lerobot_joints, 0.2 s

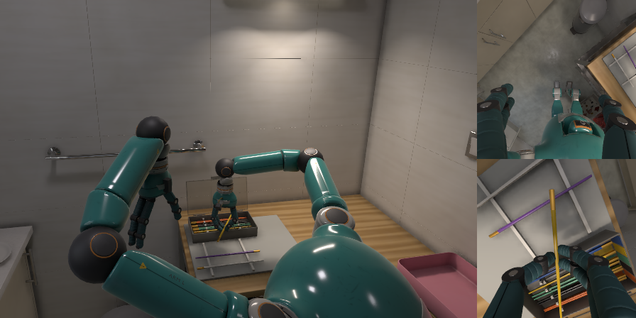R joints 129 89 -98 100 106 -82 19, 521 -342 86, 1 0 -100, 96 29 1, 2, tips 0 -10 145, 12 9 147, -12 10 146. L joints 146 62 -66 94 -56 115 -15, 422 123 339, 0 0 -100, 0 -100 0, 126, tips 0 75 145, 12 -74 147, -12 -74 147. Torso joints 354. Base. Camera -146 742 806, 46 -82 -33, -87 -50 2
{"right_j1.pos": 129.0, "right_j2.pos": 88.7, "right_j3.pos": -98.1, "right_j4.pos": 100.1, "right_j5.pos": 105.7, "right_j6.pos": -82.2, "right_j7.pos": 19.3, "right_grip.pos": 1, "right_thumb_x.pos": 0.0, "right_thumb_y.pos": -9.5, "right_thumb_z.pos": 145.5, "right_index_x.pos": 11.5, "right_index_y.pos": 9.3, "right_index_z.pos": 146.9, "right_middle_x.pos": -11.5, "right_middle_y.pos": 9.6, "right_middle_z.pos": 146.3, "left_j1.pos": 145.7, "left_j2.pos": 62.4, "left_j3.pos": -65.6, "left_j4.pos": 94.5, "left_j5.pos": -55.9, "left_j6.pos": 115.3, "left_j7.pos": -14.7, "left_grip.pos": 100, "left_thumb_x.pos": 0.0, "left_thumb_y.pos": 75.1, "left_thumb_z.pos": 145.4, "left_index_x.pos": 11.5, "left_index_y.pos": -74.0, "left_index_z.pos": 146.5, "left_middle_x.pos": -11.5, "left_middle_y.pos": -74.1, "left_middle_z.pos": 146.5, "t1.pos": 354.2, "forward.pos": 0.0, "left.pos": 0.0, "turn_left.pos": 0.0}

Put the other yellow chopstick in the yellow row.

{"right_j1.pos": 130.3, "right_j2.pos": 86.6, "right_j3.pos": -101.4, "right_j4.pos": 93.9, "right_j5.pos": 106.8, "right_j6.pos": -81.6, "right_j7.pos": 40.3, "right_grip.pos": 0, "right_thumb_x.pos": 0.0, "right_thumb_y.pos": -4.1, "right_thumb_z.pos": 142.8, "right_index_x.pos": 11.5, "right_index_y.pos": 4.5, "right_index_z.pos": 145.1, "right_middle_x.pos": -11.5, "right_middle_y.pos": 5.3, "right_middle_z.pos": 144.7, "left_j1.pos": 145.6, "left_j2.pos": 62.5, "left_j3.pos": -65.6, "left_j4.pos": 94.6, "left_j5.pos": -55.9, "left_j6.pos": 115.2, "left_j7.pos": -14.7, "left_grip.pos": 100, "left_thumb_x.pos": 0.0, "left_thumb_y.pos": 75.1, "left_thumb_z.pos": 145.4, "left_index_x.pos": 11.5, "left_index_y.pos": -74.0, "left_index_z.pos": 146.5, "left_middle_x.pos": -11.5, "left_middle_y.pos": -74.1, "left_middle_z.pos": 146.5, "t1.pos": 354.9, "forward.pos": -0.2, "left.pos": 0.1, "turn_left.pos": 0.0}
